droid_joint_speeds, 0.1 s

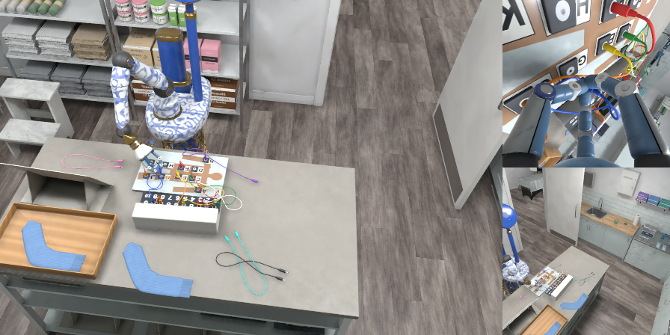R joints 39 30 23 127 69 40 -134, 486 55 70, 34 67 -66, 44 50 74, 1, tips 0 -5 143, 10 -1 144, -9 3 144. Torso joints 526. Base. Camera 1869 645 1796, -64 -6 -76, -11 99 1

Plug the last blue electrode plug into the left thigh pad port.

[0.03, 0.11, 0.00, -0.03, 0.07, 0.06, -0.01, 0.89, 0.000, 0.000, 0.000, 0.000, 0.000, 0.000, 0.000, 0.000, 0.000, 0.000, 0.000, 0.000, 0.00]
